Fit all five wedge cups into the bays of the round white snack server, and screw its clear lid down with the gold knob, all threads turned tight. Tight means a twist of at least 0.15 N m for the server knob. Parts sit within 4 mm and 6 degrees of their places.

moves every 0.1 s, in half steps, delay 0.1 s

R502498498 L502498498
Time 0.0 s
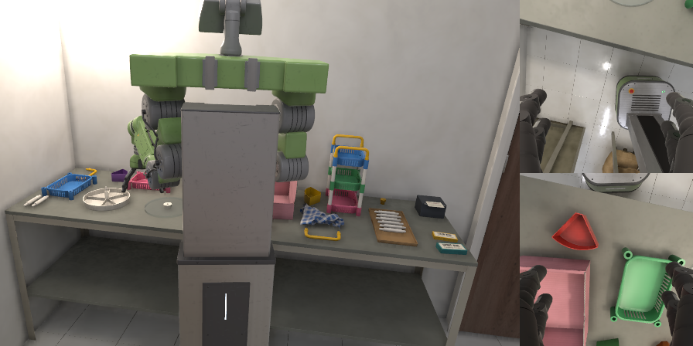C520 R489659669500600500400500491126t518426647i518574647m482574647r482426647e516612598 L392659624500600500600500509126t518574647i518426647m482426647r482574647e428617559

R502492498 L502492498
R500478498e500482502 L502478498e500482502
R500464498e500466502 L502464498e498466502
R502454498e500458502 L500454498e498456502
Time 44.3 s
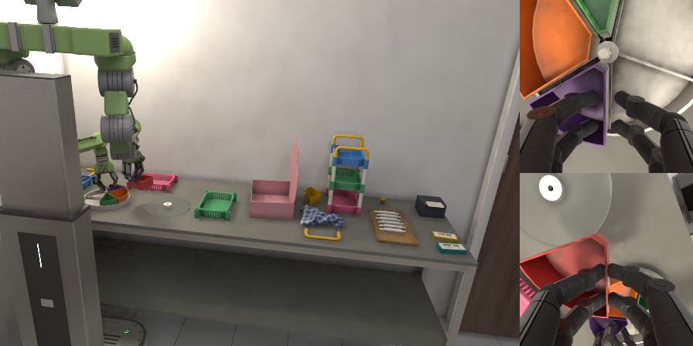C520 R359679695500600500440500420000t518494646i518507646m482507646r482494646e375616620 L318703721510599503403510480016t518516647i518484647m482484647r482516646e290626647

L496448500500504500500
L490418501500512500500
R492498499500498500500 L477398509502532502500
R480498502502496500500 L460390517502558502500
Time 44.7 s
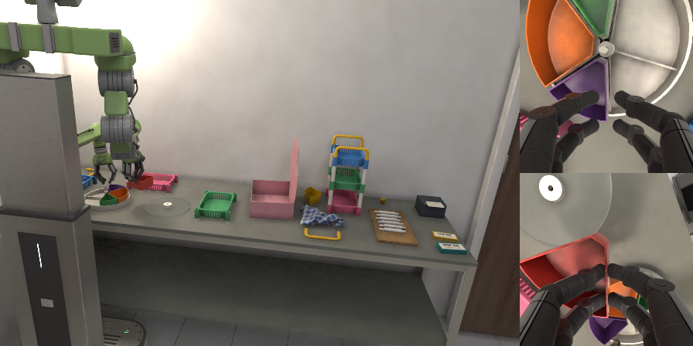C520 R358679695500600500441500420000t518494646i518507646m482507646r482494646e375616620 L315687722510599503401510491016t518516647i518484647m482484646r482516647e289624646

R457498507502490500500 L438388525502578504500
R427500514502484500500 L419390533505592506500
R404500521504476500500 L410390539505598506500
R390498523504470500500 L408388541503600508500
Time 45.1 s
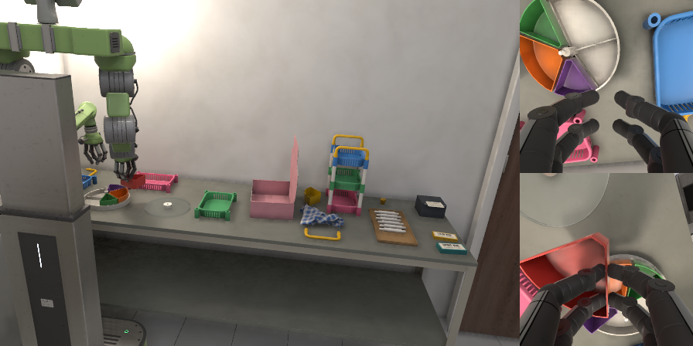C520 R344679699500600502451501413000t518494646i518507646m482507646r482494646e371616625 L300663729508600501416507553016t518516647i518484647m482484646r482516647e285618653

R384498523506464499500 L414386536503596510500
R382498524506460499500e472498523 L427386531503588510500e483426546
R386496523506462499500 L448386520503570510500
R388496523504468500500 L471386509501546508500
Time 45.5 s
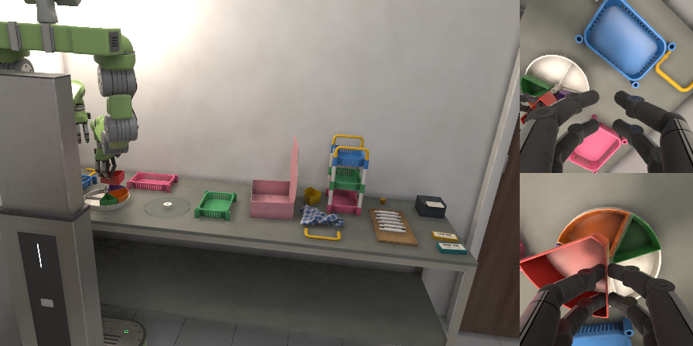C520 R319679705501600505476505403000t518494646i518507646m482507646r482494646e359614635 L284639736502600500464501593016t518516647i518484647m482484646r482516647e281603663

R404504519504476500500 L486388504500524504500
R427516514504482500500 L496390500
R455524509502488502500 L502406498
R482528502 L504434496
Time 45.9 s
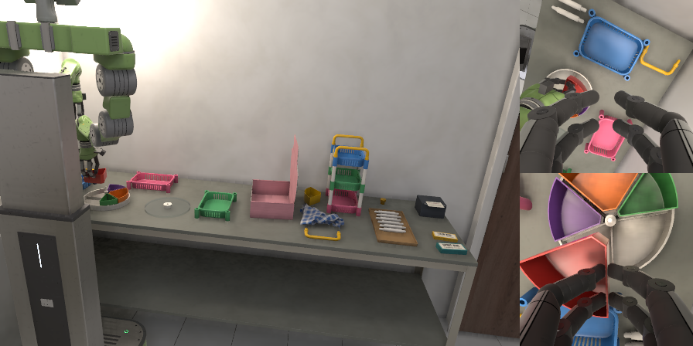C520 R302683708501600507491507401000t518494646i518507646m482507646r482494646e348609643 L281617737500600500474500597016t518516647i518484647m482484646r482516647e281582664

R498524500 L504462496
L504484498
hold
R502498498
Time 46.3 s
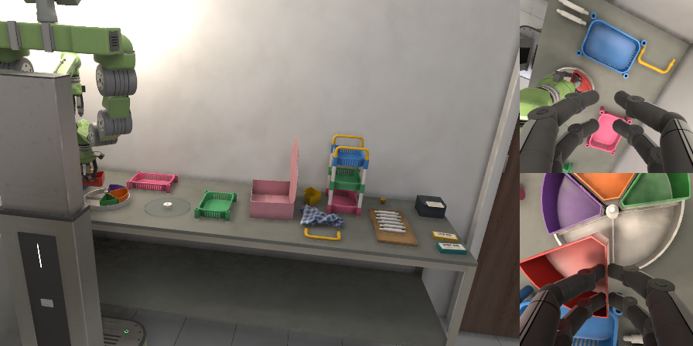C520 R301686708501600507491507401000t518494646i518507646m482507646r482494646e348610644 L282612736500600500474500597016t518516647i518484647m482484646r482516647e281577664

hold
hold
hold
R504496498
R506496497 L504498498
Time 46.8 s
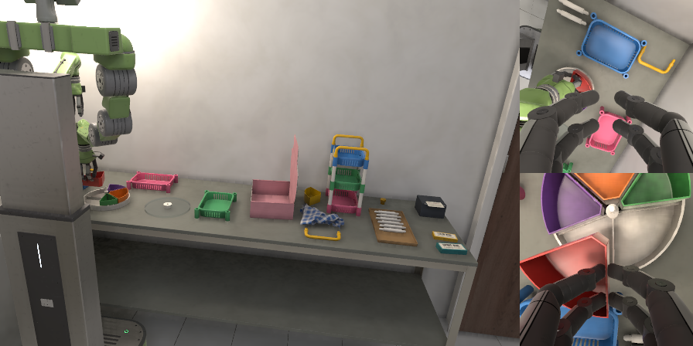C520 R301686708500600507491507401000t518494646i518507646m482507646r482494646e348610643 L282612736500600500474500597016t518516647i518484647m482484646r482516647e281577664

R504498498
hold
hold
R509502495
R519506492
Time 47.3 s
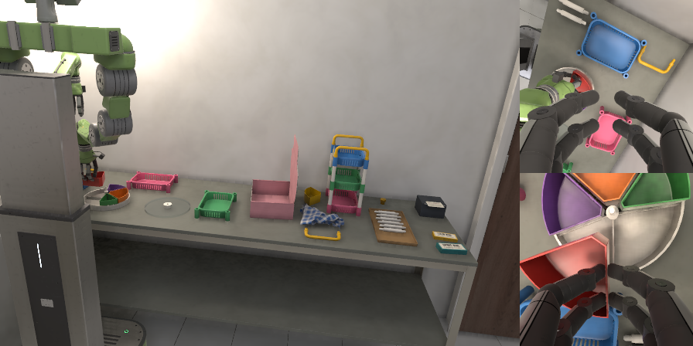C520 R301686708500600507491507401000t518494646i518507646m482507646r482494646e348611643 L282612737500600500474500597016t518516647i518484647m482484646r482516647e281577664

R521520492500498498500 L504498496
R519532494
R511536495
R504532498
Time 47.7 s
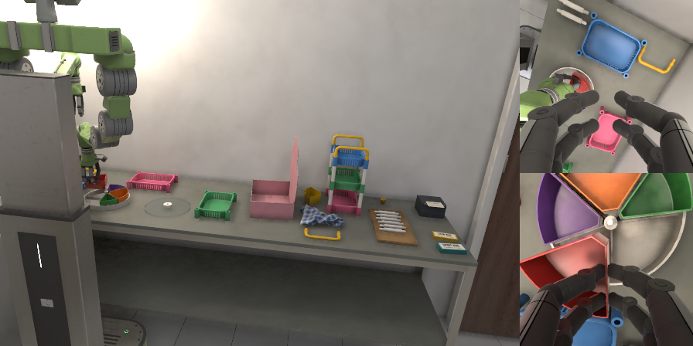C520 R305691707501600507492507401000t518494646i518507646m482507646r482494646e350613642 L282612736500600500474500597016t518516647i518484647m482484646r482516647e281578664

R502526498
R502522498
R500520498
R498516500
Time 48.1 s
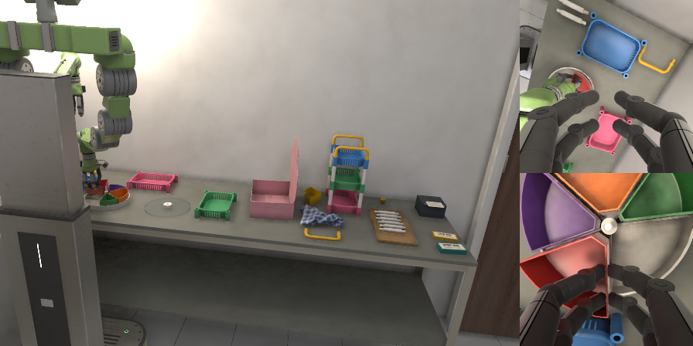C520 R305697707501600507492507401000t518494646i518507646m482507646r482494646e349613644 L282612737500600500474500597016t518516647i518484647m482484646r482516647e281578664

R500518498
R502518500
R504518498
R502516498
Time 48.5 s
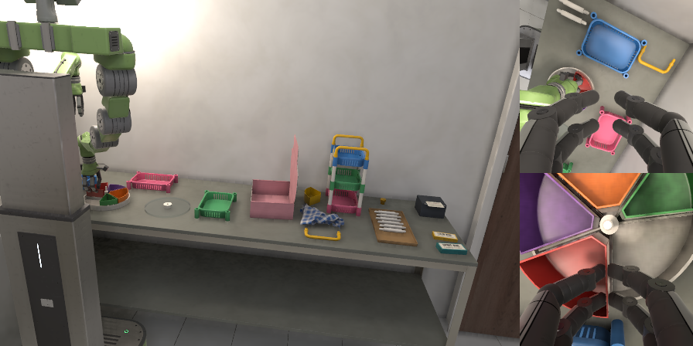C520 R305702708501600507492507401000t518494646i518507646m482507646r482494646e348613645 L282612736500600500474500597016t518516647i518484647m482484646r482516647e281578664

hold
hold
hold
R502500498t500512494i500483492m500483491r500517491
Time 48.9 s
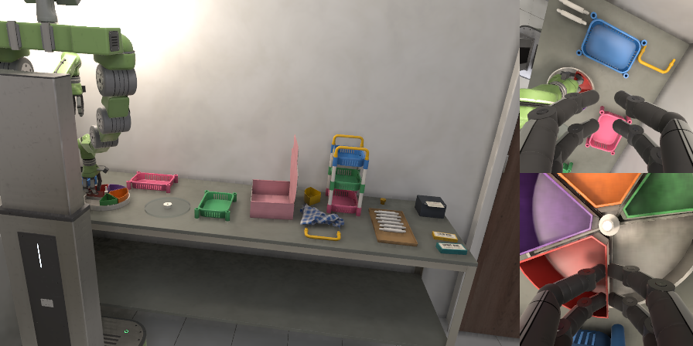C520 R305703707501600507492507401000t518494646i518507646m482507646r482494646e348613645 L282612736500600500474500597016t518516647i518484647m482484646r482516647e281578664

Rt500504498i500494497m500494497r500506497
Rt500499500i500501500m500501500r500499500
Rt500499500i500501500m500501500r500499500
Rt500499500i500501500m500501500r500499500
Rt500498500i500502500m500502500r500498500
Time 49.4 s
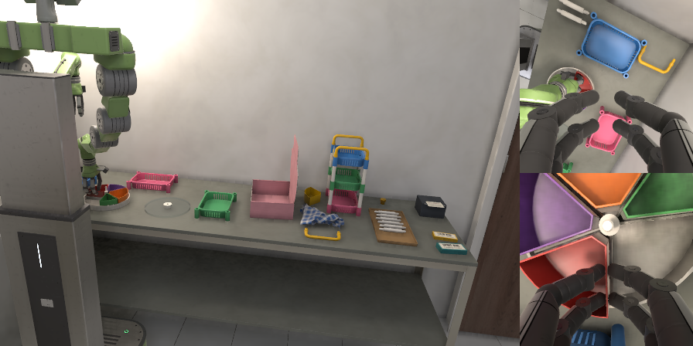C520 R305703707501600507492507401001t518492646i518509647m482509646r482492646e348613645 L282612736500600500474500597016t518516647i518484647m482484646r482516647e281578664

Rt500494500i500506500m500506500r500495500
Rt500493500i500506500m500507500r500493500
R502498498m500505500
hold
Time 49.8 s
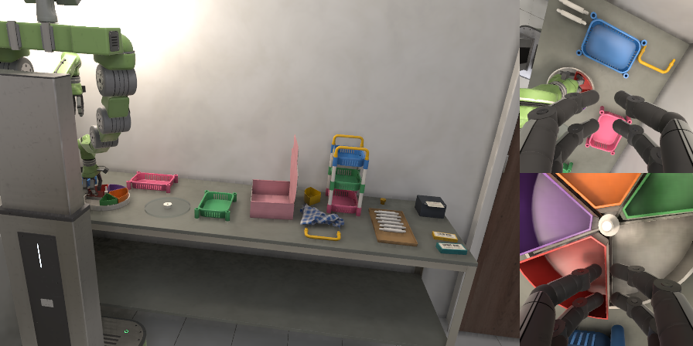C520 R305704707501600507492507401013t518486647i518514647m482515646r482486646e348613645 L282612737500600500474500597016t518516647i518484647m482484646r482516647e281577664

R502494498
R502478498
R504458498
R516428498
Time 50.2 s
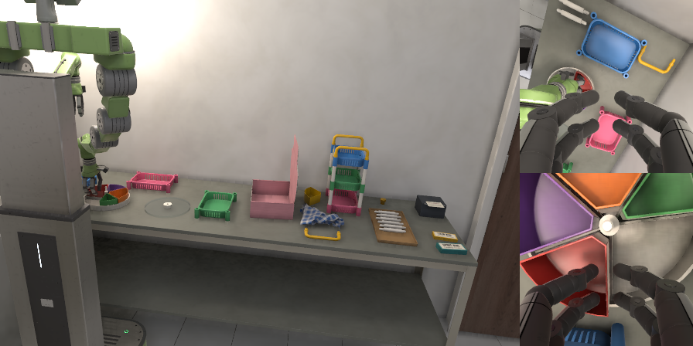C520 R305701707501600507492507401015t518484647i518516647m482516646r482484646e349613644 L282612737500600500474500597016t518516647i518484647m482484646r482516647e281577664

R532404500500502500500
R563410501500504500500
R593432499500508500500
R615462499498510500500
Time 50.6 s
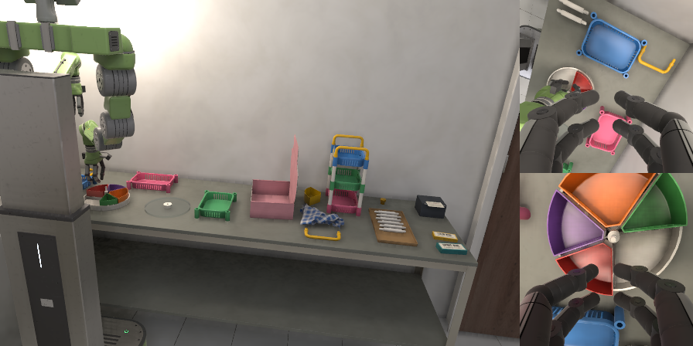C520 R315683708501600508490508401015t518484647i518516647m482516646r482484646e358614637 L282612736500600500474500597016t518516647i518484647m482484646r482516647e281577664

R627488497498512500500
R632500495498514498500
R632500491500516498500
R629500485500520500500
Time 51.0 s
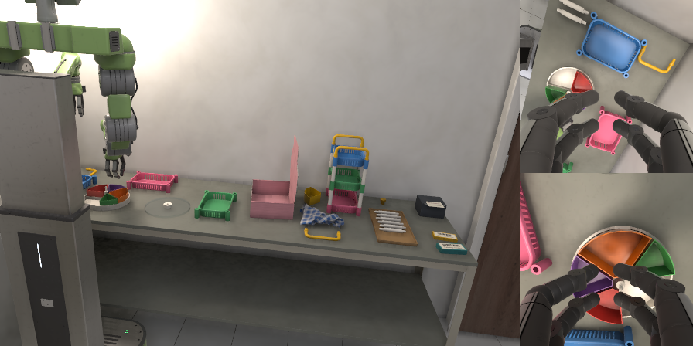C520 R342679708501600507480507402015t518484647i518516647m482516646r482484646e370617630 L282612737500600500474500597016t518516647i518484647m482484646r482516647e281577664

R630502479498522500500
R630502473498524498500
R629502469498526498500
R627500465498528500500
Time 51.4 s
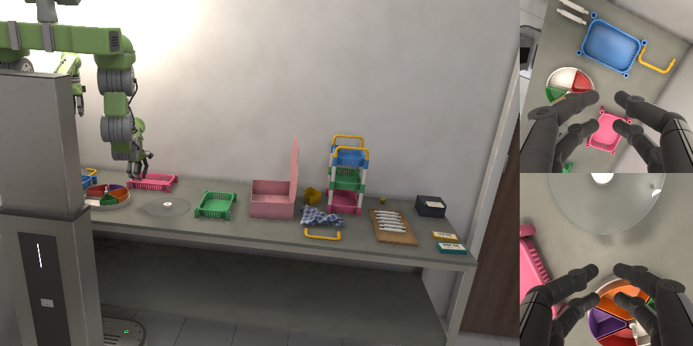C520 R369679703501600506464506407015t518484647i518516647m482516646r482484646e378619621 L282612736500600500474500597016t518516647i518484647m482484646r482516647e281578664

R624500460498528500500
R623502454498528500500
R621502450498528500500
R618502444498530498500
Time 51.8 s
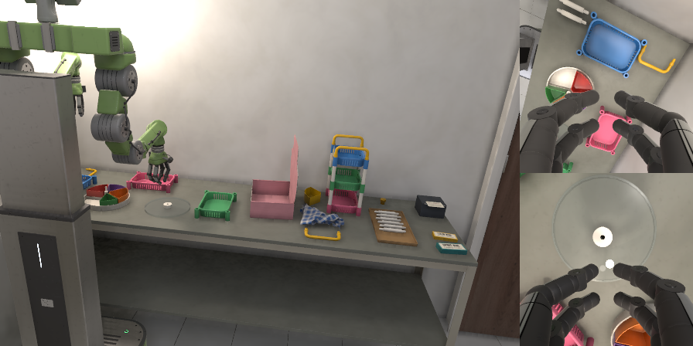C520 R396679695500600505445504416015t518484647i518516647m482516646r482484646e381619615 L282612736500600500474500597016t518516647i518484647m482484646r482516647e281578664

R616502438498530498500
R613500435498528498500
R613502429498528500500
R608502425496528500500
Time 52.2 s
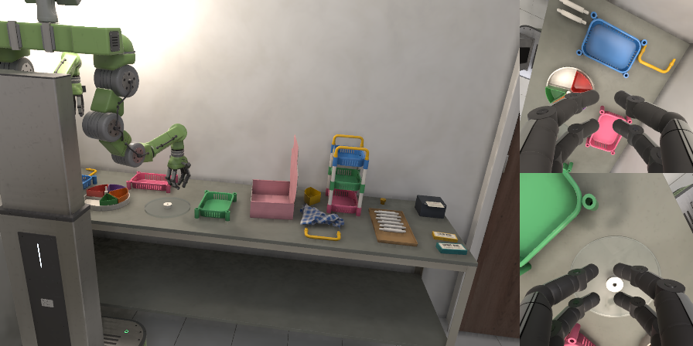C520 R421679682500600504429503430015t518484647i518516647m482516646r482484646e383619611 L282612736500600500474500597016t518516647i518484647m482484646r482516647e281578664

R605502419496528498500
R601500416496526498500
R597500412498524498500
R594502409498520498500
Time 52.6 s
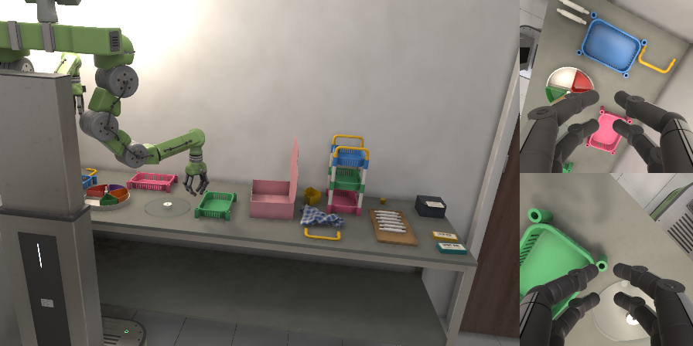C520 R443679665500600503416501445015t518484647i518516647m482516646r482484646e387618611 L282612736500600500474500597016t518516647i518484647m482484646r482516647e281578664

R590502405496518500500
R587500401496516500500
R585502400498514498500
R575502403498512498500
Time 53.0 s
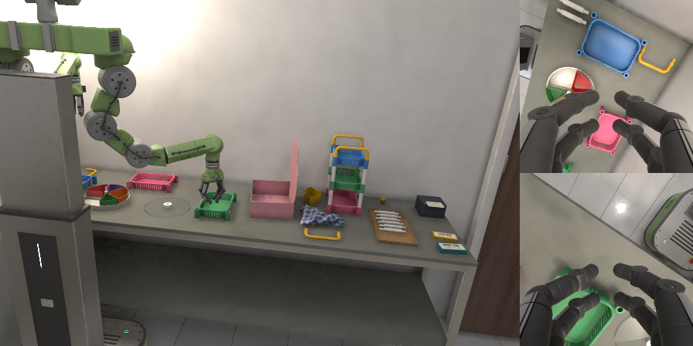C520 R463680645499600502410500457015t518484647i518516647m482516646r482484646e394618611 L282612736500600500474500597016t518516647i518484647m482484646r482516647e281578664

R566500410498508500500
R549500432498506500500
R529500456
R512500479
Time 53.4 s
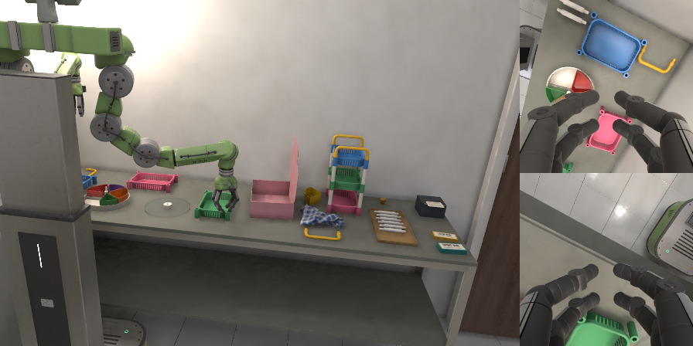C520 R475680628499600501407500462015t518484647i518516647m482516646r482484646e401616610 L282612736500600500474500597016t518516647i518484647m482484646r482516647e281578664

hold
hold
hold
hold
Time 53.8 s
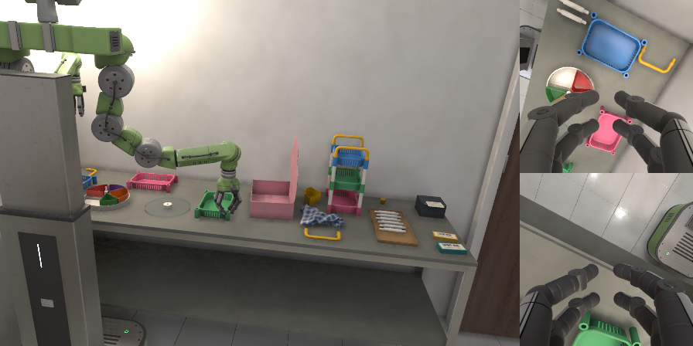C520 R476680627499600501407500462015t518484647i518516647m482516646r482484646e402616610 L282612736500600500474500597016t518516647i518484647m482484646r482516647e281578664

hold
R498500498
R496500498
hold
hold
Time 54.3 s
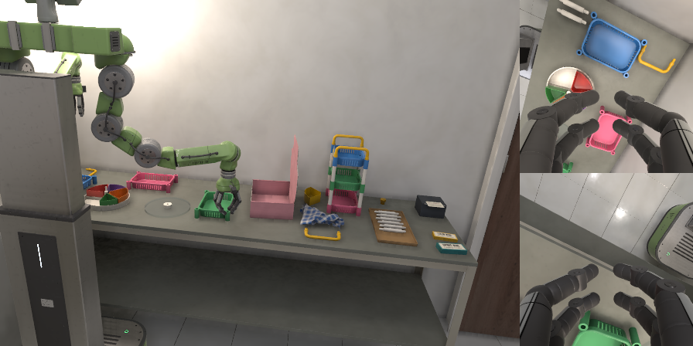C520 R476680627499600501407500462015t518484647i518516647m482516646r482484646e401616609 L282612736500600500474500597016t518516647i518484647m482484646r482516647e281578664

hold
hold
B500497500
B501494500
B502490500
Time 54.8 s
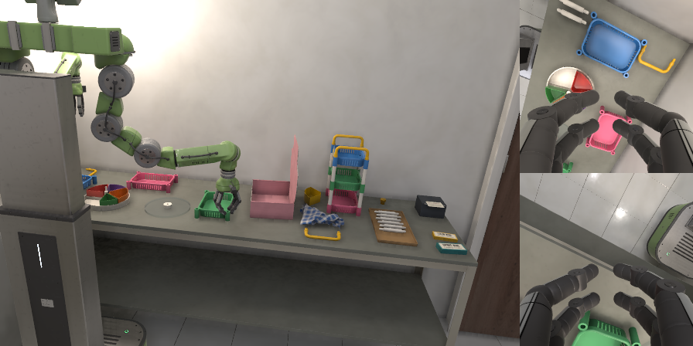C520 R477680627500600501407500462015t518484647i518516647m482516646r482484646e402616609 L283612736500600500474500597016t518516647i518484647m482484646r482516647e282578664

B503487500
B503483500
B503481500
B504478500
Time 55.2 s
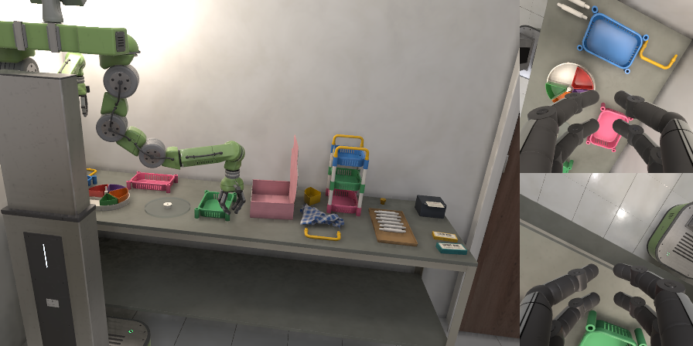C520 R483680627500600501407500462015t518484647i518516647m482516646r482484646e409616610 L289612737500600500474500597016t518516647i518484647m482484646r482516647e289578665

B505475500
B505472501
B505469501
B506466500
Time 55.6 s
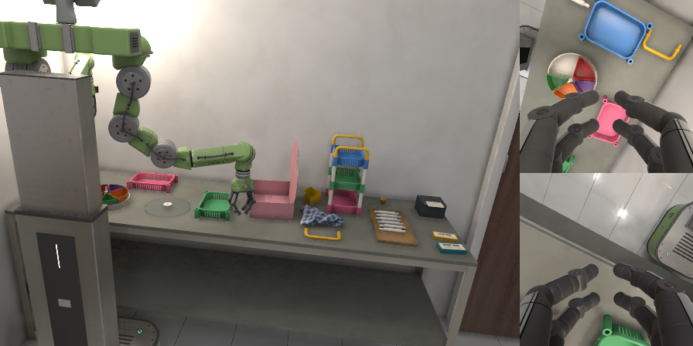C520 R494680628500600501407500462015t518484647i518516647m482516646r482484646e422616611 L300612737500600500474500596016t518516647i518484647m482484646r482516647e301578665

B507463500
B508460500
B508458500
B508456500
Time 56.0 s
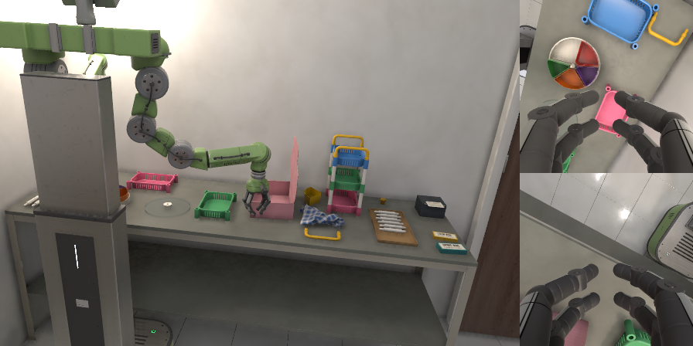C520 R511680629500600501407500462015t518484647i518516647m482516646r482484646e439616612 L317612738500600500474500596016t518516647i518484647m482484646r482516647e319578667

B508453501
B509450501
B509449500
B510447500
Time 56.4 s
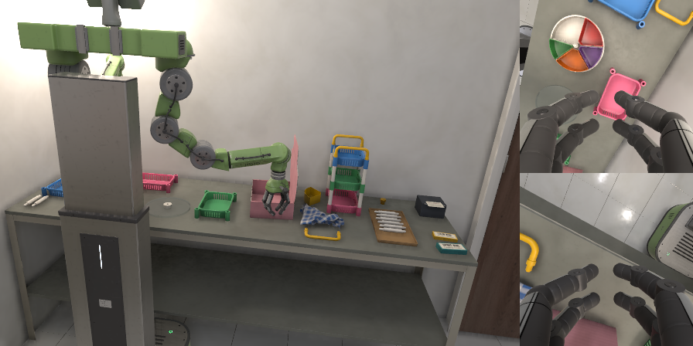C520 R533680630500600501408500462015t518484647i518516647m482516646r482484646e461616613 L338612739500600500473500596016t518516647i518484647m482484646r482516647e341578667

B510445500
B510443500
B511442501
B511440501
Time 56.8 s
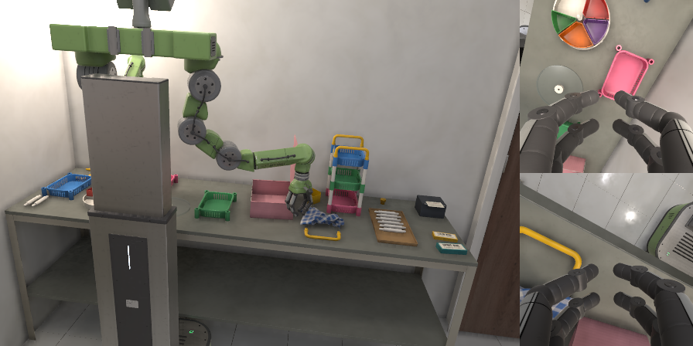C520 R557680632500600501408500462015t518484647i518516647m482516646r482484646e486616615 L363612741500600500474500596016t518516647i518484647m482484646r482516647e366578669

B511439500
B511438500
B512437501
B512435501
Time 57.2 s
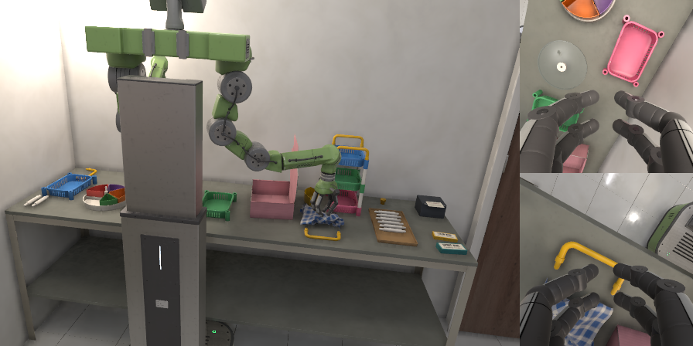C520 R585680634500600501408500462015t518484647i518516647m482516646r482484646e514616616 L390612742500600500473500596016t518516647i518484647m482484646r482516647e393578670

B512435500
B512435500
B512435501
B512434501
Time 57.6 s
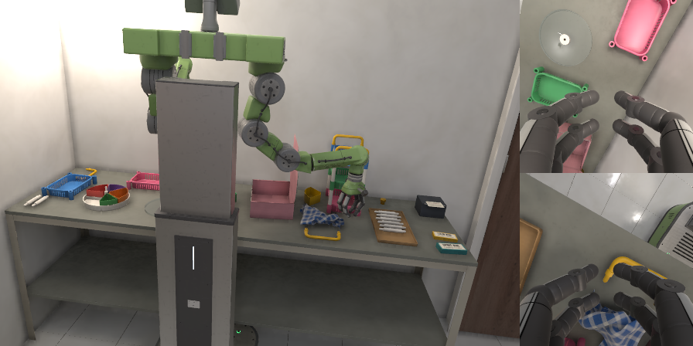C520 R614680636499600501408500462015t518484647i518516647m482516646r482484646e543616618 L419612744500600500473500596016t518516647i518484647m482484646r482516647e422578672

B512434500
B512434500
B512435500
B512436501
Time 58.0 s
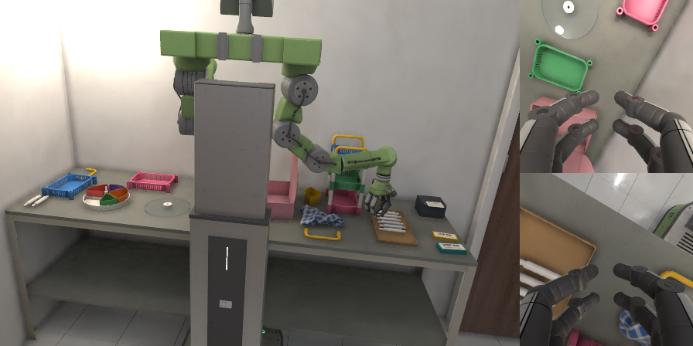C520 R643680638499600501408500461015t518484647i518516647m482516646r482484646e572616620 L448612746500600500473500596016t518516647i518484647m482484646r482516647e451578674

B512435501
B511436501
B511438500
B511439500
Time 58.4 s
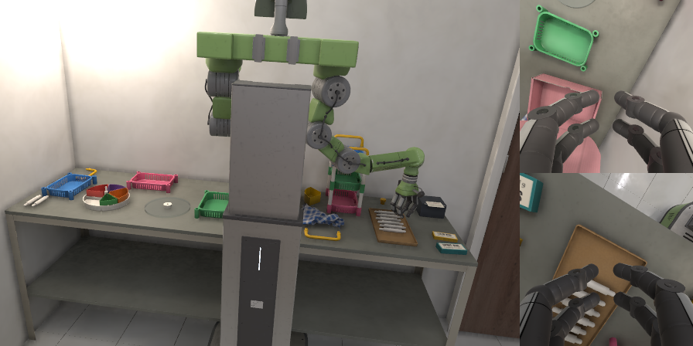C520 R672680640499600501408500461015t518484647i518516647m482516646r482484646e600616622 L477612747500600500473500596016t518516647i518484647m482484646r482516647e480578676

B511440500
B511442501
B511443500
B510444500
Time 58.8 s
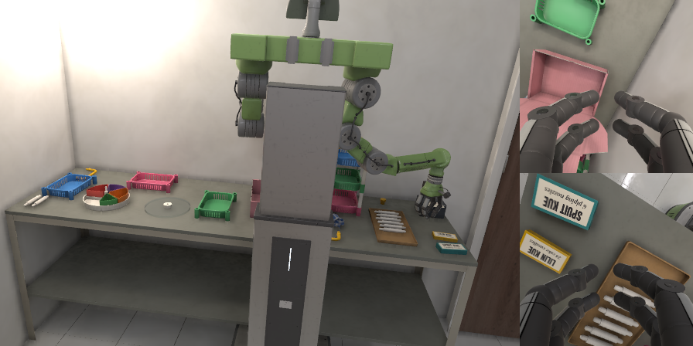C520 R698680642499600501408500461015t518484647i518516647m482516646r482484646e627616624 L503612749500600500473500596016t518516647i518484647m482484646r482516647e506578677

B510446500
B509448501
B509451501
B509453500
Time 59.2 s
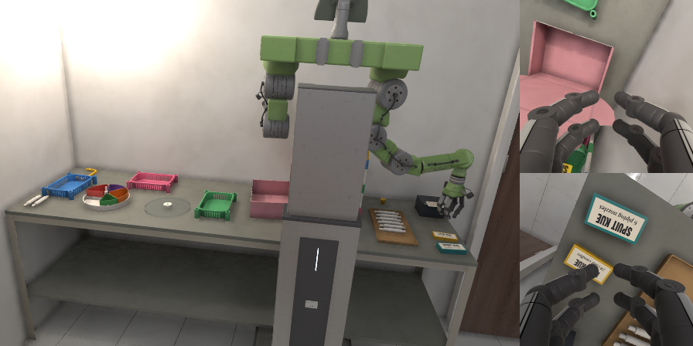C520 R722680644499600501408500461015t518484647i518516647m482516646r482484646e650616625 L527612751500600500473500596016t518516647i518484647m482484646r482516647e529578679

B508454500
B507457500
B507460501
B507463500
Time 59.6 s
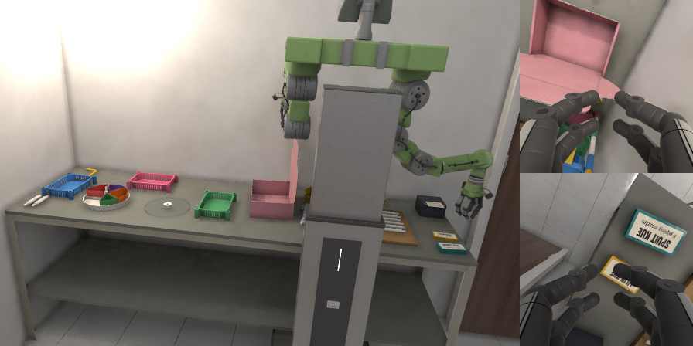C520 R742680645499600501408500461015t518484647i518516647m482516646r482484646e669616627 L547612752500600500473500596016t518516647i518484647m482484646r482516647e548578680

B507465500
B506468500
B505471501
B505474500
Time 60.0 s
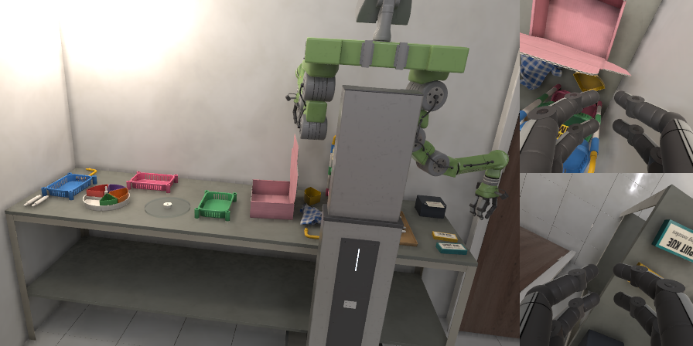C520 R757680646499600501408500461015t518484647i518516647m482516646r482484646e683616628 L562612753500600500472500596016t518516647i518484647m482484646r482516647e563578681

B505477500
B504480500
B503483500
B502486500
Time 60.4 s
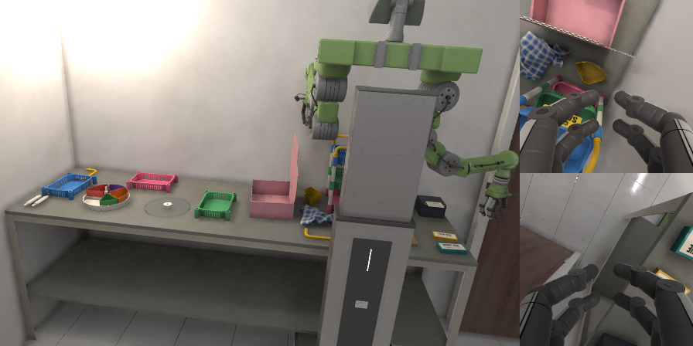C520 R767680647499600501408500461015t518484647i518516647m482516646r482484646e693616628 L572612754500600500472500596016t518516647i518484647m482484646r482516647e572578682

B502490500
B501493500
B501496500
hold
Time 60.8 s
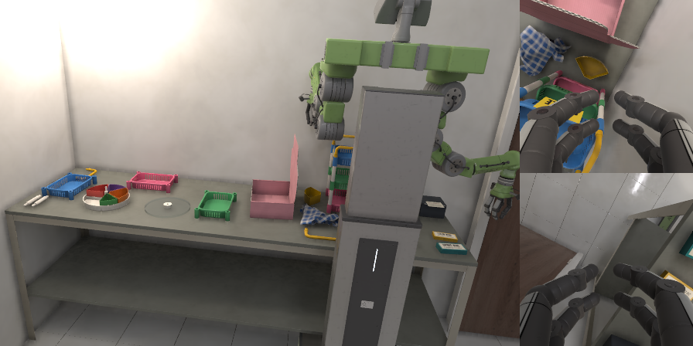C520 R771680647499600501408500461015t518484647i518516647m482516646r482484646e696616629 L576612754500600500472500596016t518516647i518484647m482484646r482516647e575578682

hold
hold
hold
hold
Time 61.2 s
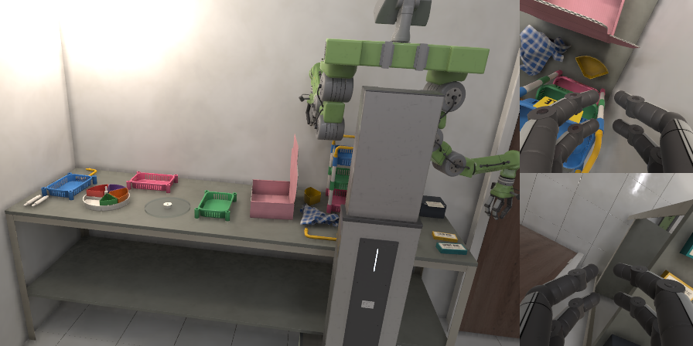C520 R771680647500600501408500461015t518484647i518516647m482516646r482484646e696616629 L575612754500600500472500596016t518516647i518484647m482484646r482516647e575578682

R498496500t500497500i500503500m500502500r500497500 L500508496500486500500
R493492507500498500500t500492500i500508500m500508500r500492500 L499522494500466500500
R479494527500492500500t500487500i500514500m500513500r500487500 L499540490500438500500
R463498549500486500500t500489500r500489500 L499556488500418500500
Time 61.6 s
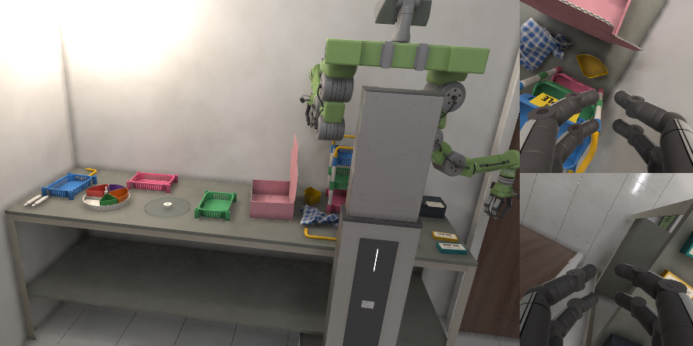C520 R770679649500600501408500460026t518479647i518520647m482520646r482479646e695616629 L576615753500600500455500590016t518516647i518484647m482484646r482516647e576580680

R442498573500480500500 L499564490500420500500
R430496591500472500500m500503500 L497566492500436500500
R421498598502464500500 L497568494500462500500
R417500598502458500500 L498568496502484500500
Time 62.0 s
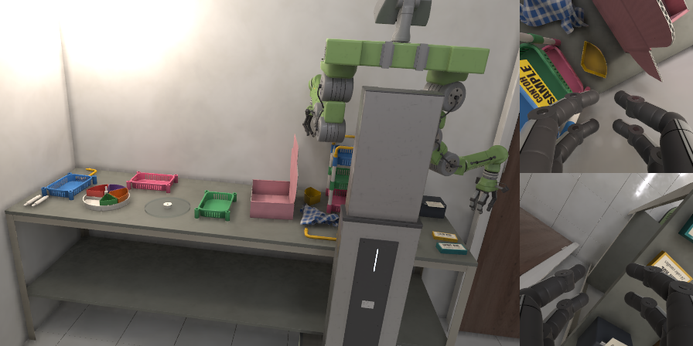C520 R757679666500600500417500444044t518470647i518530647m482529646r482471646e688617631 L576630752500600500416500554016t518516647i518484647m482484646r482516647e576588677

R414500596502452502500 L500568496
R414498594502450502500 L500566496
R410498593502450502500 L500568498
R408498591502450500500 L500568498500500500500
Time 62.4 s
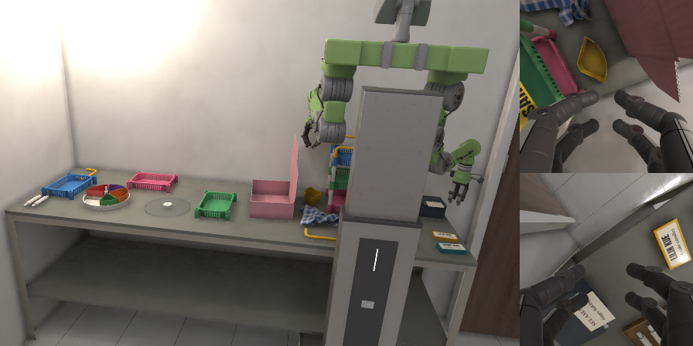C520 R739679687500600500442500419044t518470647i518530647m482529646r482470646e683618633 L576645751500600500414500551016t518516647i518484647m482484646r482516647e576597675

R406498591502448500500 L500568498
R405498587502448502500 L500566498
R403498584502450502500 L500566498
R401498584502450502500 L500570498
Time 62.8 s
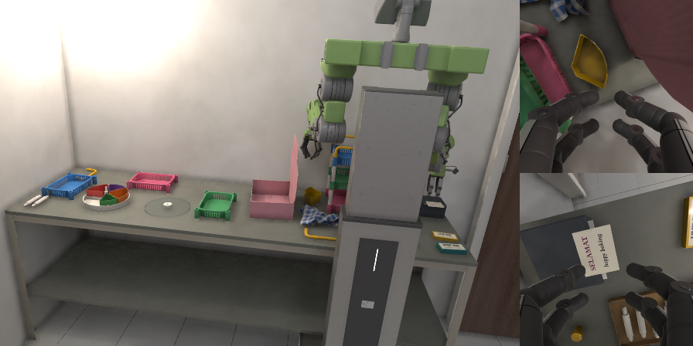C520 R718679707500600500477500403044t518470647i518530647m482529646r482470646e681617639 L576660752500600500414500551016t518516647i518484647m482484646r482516647e576603675

R399500580500450502500 L500582498
R396500578500450502500 L500596498
R394498577502454502500 L500606498
R396500572502460502500 L498606498
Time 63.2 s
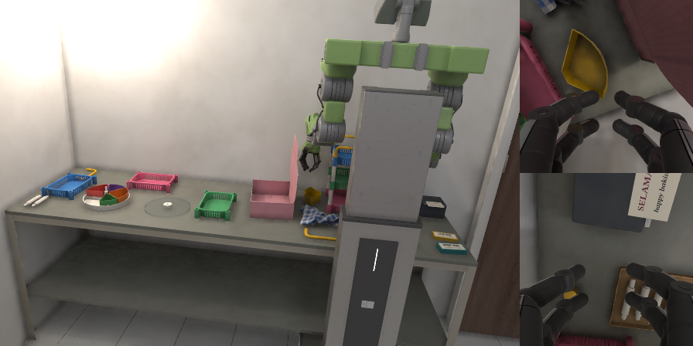C520 R696679724500600499514499401044t518470647i518530647m482529646r482470646e679615650 L576680752500600499414500551016t518516647i518484647m482484646r482516647e576610675

R403514566502468502500 L498580496
R412532556502476502500 L500546496
R438558537502486502500 L502520496
R466574520502492502500 L502504498
